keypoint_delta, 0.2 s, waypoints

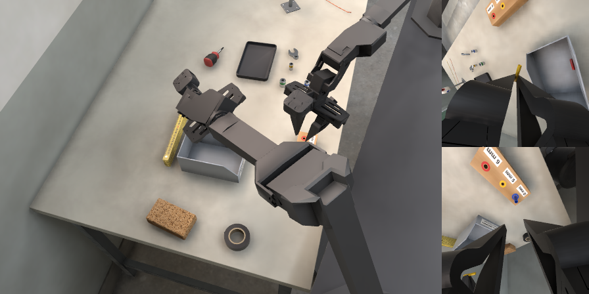R 116 797 531, -29 92 -28, 71 1 -71, 26. L -51 768 558, 31 87 39, -77 47 -43, 4. Camera 938, -8 84 54, 100 10 0

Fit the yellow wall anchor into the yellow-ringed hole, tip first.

R491475522494494485498494489 L501495494519487516502487519
